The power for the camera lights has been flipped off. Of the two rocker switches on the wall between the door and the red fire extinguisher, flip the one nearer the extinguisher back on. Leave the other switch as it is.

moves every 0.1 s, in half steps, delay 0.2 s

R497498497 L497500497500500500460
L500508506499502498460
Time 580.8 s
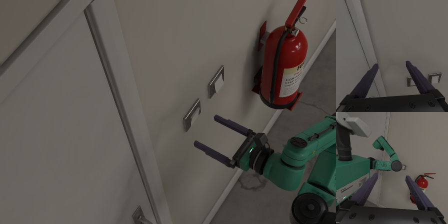C561 R660829392404510526525492596080e703870323 L496820415419513558559504581080e591846423

L506522519496502495460
R499500498 L512538535495504494460
L516554549492506491460
L522564558491508487500
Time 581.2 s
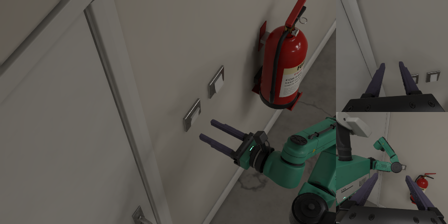C561 R660829392404510526525492596080e703870323 L497824418420516558560505580026e592848423

L524570564491510487500
L522572565488510486500
L522572565488508486500
L522572568490510485500e515560468
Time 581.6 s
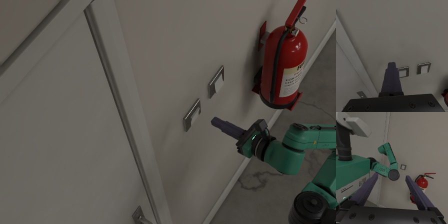C561 R660829392404510526525492596080e703870323 L502838432426526562565505576000e599863418

L522574568490510485500e496564474
L521574567488510486500e497554476
L519572568488510486500e504534478
L519570568489510488500
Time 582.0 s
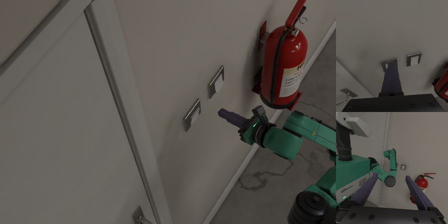C561 R660829392404510526525492596080e703870323 L508855447433539563570504571000e601877411

L519570568489510488500
L518570569490510485500
L515568569490508485500
L511564565489508488500
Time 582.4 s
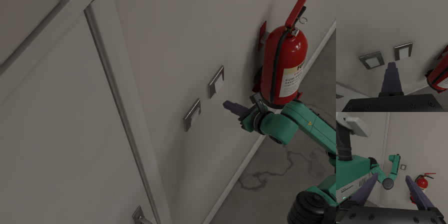C561 R660829392404510526525492596080e703870323 L512871463442551564575503566000e602883407

L506556559491508489500
L502542548495508491500
L499528535496506493500
L497516521
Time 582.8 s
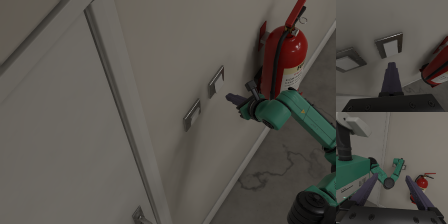C561 R660829392404510526525492596080e703870323 L515885477451560563579501561000e600883409

hold
hold
hold
hold
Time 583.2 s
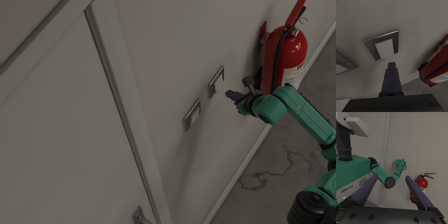C561 R660829392404510526525492596080e703870323 L515888482453562563580500560000e598883411

hold
L497496497
hold
hold
L496498498
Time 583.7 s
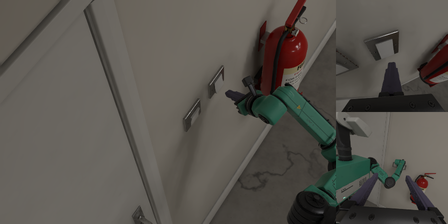C561 R660829392404510526525492596080e703870323 L515888481453562563580500560000e598883411

L487494501
L477490504
L474492507
L477496510
L481498511
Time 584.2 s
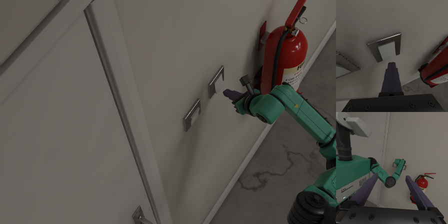C561 R660829392404510526525492596080e703870323 L512887482453562563580500560000e596882413

L484498509
L485498507
L487500506
hold
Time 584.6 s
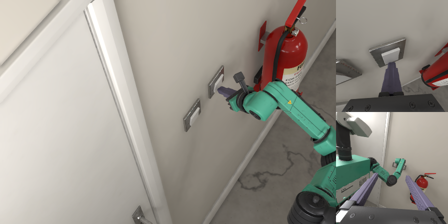C561 R660829392404509526525492596080e703870323 L508886484454563563580500560000e592881416

hold
hold
L502500496
L517498486
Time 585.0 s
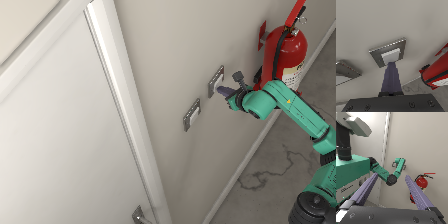C561 R661829391404509526525492596080e703870323 L508886484454563563580500560000e592881417

L536492468
L553482454500500500540
L561472442500500500540
R503498495 L561464439500500500540e541504456
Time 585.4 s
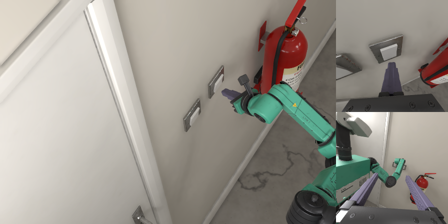C561 R659829393404510526525492597080e703870323 L513886480453562563580500560000e596881413

L553466446500500500540e520520462
L538472456499500498540e503528473
L525478468499500498540e498522486
R494500500 L516486478e498512491
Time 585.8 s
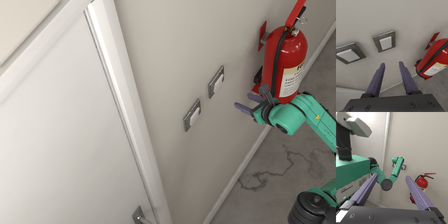C561 R661829392404509526525492597080e703870323 L526878468453562563580500560055e604883404

L508492488e497506497
hold
L499498498
hold
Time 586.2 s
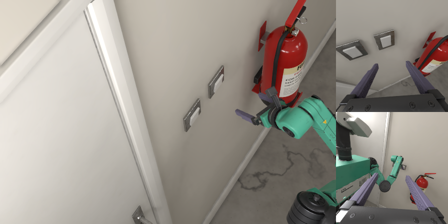C561 R660829392404510526525492597080e703870323 L530876464453562563580500560080e604886401

hold
hold
hold
L497500500
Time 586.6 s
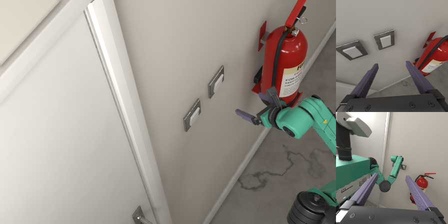C561 R660829392404510526525492596080e703870323 L530876464454562563580500560080e604886402

hold
hold
hold
hold
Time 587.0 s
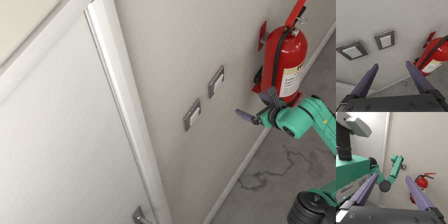C561 R660829392404510526525492596080e703870323 L529876465454562563580500560080e604886402

done
